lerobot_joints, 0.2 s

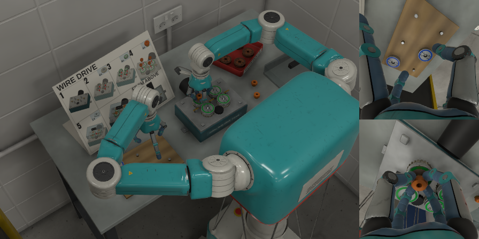R joints 90 24 -71 92 -90 91 14, 415 5 117, 0 1 -100, -32 -95 -1, 20, tips 0 -16 122, 17 0 123, 0 17 122, -16 0 123. L joints 73 74 -59 125 -83 92 -42, 378 273 149, 1 0 -100, -33 -94 0, 60, tips 0 36 123, 90 0 114, 0 -37 123, -96 0 109. Torso joints 409. Base. Camera -376 769 1453, 46 -38 -80, -66 -75 -1
{"right_j1.pos": 90.0, "right_j2.pos": 23.8, "right_j3.pos": -71.4, "right_j4.pos": 91.6, "right_j5.pos": -90.1, "right_j6.pos": 90.6, "right_j7.pos": 13.8, "right_grip.pos": 16, "right_thumb_x.pos": 0.0, "right_thumb_y.pos": -16.3, "right_thumb_z.pos": 122.5, "right_index_x.pos": 17.1, "right_index_y.pos": 0.0, "right_index_z.pos": 122.7, "right_middle_x.pos": 0.0, "right_middle_y.pos": 17.1, "right_middle_z.pos": 121.9, "right_ring_x.pos": -16.3, "right_ring_y.pos": 0.0, "right_ring_z.pos": 122.9, "left_j1.pos": 73.0, "left_j2.pos": 73.8, "left_j3.pos": -58.6, "left_j4.pos": 124.7, "left_j5.pos": -83.5, "left_j6.pos": 92.4, "left_j7.pos": -42.1, "left_grip.pos": 47, "left_thumb_x.pos": 0.0, "left_thumb_y.pos": 36.3, "left_thumb_z.pos": 123.0, "left_index_x.pos": 90.1, "left_index_y.pos": 0.0, "left_index_z.pos": 113.7, "left_middle_x.pos": 0.0, "left_middle_y.pos": -36.6, "left_middle_z.pos": 122.8, "left_ring_x.pos": -96.1, "left_ring_y.pos": 0.0, "left_ring_z.pos": 108.7, "t1.pos": 409.3, "forward.pos": 0.0, "left.pos": 0.0, "turn_left.pos": 0.0}

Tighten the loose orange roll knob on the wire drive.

{"right_j1.pos": 90.2, "right_j2.pos": 23.8, "right_j3.pos": -71.5, "right_j4.pos": 91.3, "right_j5.pos": -89.8, "right_j6.pos": 90.9, "right_j7.pos": 43.1, "right_grip.pos": 4, "right_thumb_x.pos": 0.0, "right_thumb_y.pos": 4.8, "right_thumb_z.pos": 109.7, "right_index_x.pos": -13.8, "right_index_y.pos": 0.0, "right_index_z.pos": 101.4, "right_middle_x.pos": 0.0, "right_middle_y.pos": -10.2, "right_middle_z.pos": 103.6, "right_ring_x.pos": 13.3, "right_ring_y.pos": 0.0, "right_ring_z.pos": 102.4, "left_j1.pos": 73.0, "left_j2.pos": 73.7, "left_j3.pos": -58.6, "left_j4.pos": 124.7, "left_j5.pos": -83.5, "left_j6.pos": 92.4, "left_j7.pos": -42.0, "left_grip.pos": 47, "left_thumb_x.pos": 0.0, "left_thumb_y.pos": 36.4, "left_thumb_z.pos": 122.2, "left_index_x.pos": 94.6, "left_index_y.pos": 0.0, "left_index_z.pos": 109.7, "left_middle_x.pos": 0.0, "left_middle_y.pos": -36.4, "left_middle_z.pos": 123.0, "left_ring_x.pos": -96.1, "left_ring_y.pos": 0.0, "left_ring_z.pos": 108.8, "t1.pos": 409.4, "forward.pos": 0.0, "left.pos": 0.0, "turn_left.pos": 0.0}
